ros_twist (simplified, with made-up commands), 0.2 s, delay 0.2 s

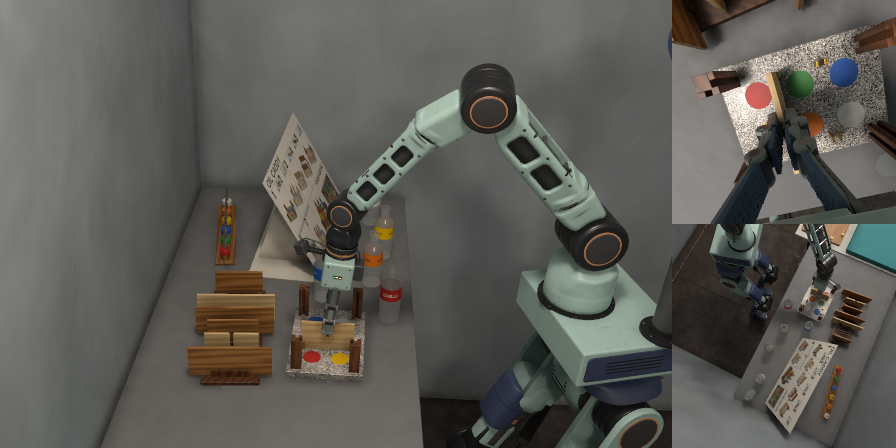R 493 -156 86, 10 -3 -99, -28 -96 0, 5. Base. Camera 805 1112 1110, -21 -83 -51, -97 22 4

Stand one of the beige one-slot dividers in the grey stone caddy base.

twist: {linear: {x: 0.000, y: 0.000, z: 0.000}, angular: {x: 0.00, y: 0.00, z: 0.00}}
gripper: {position: 0.029}
cmd_vel: {linear: {x: 0.000, y: 0.000}, angular: {z: 0.00}}
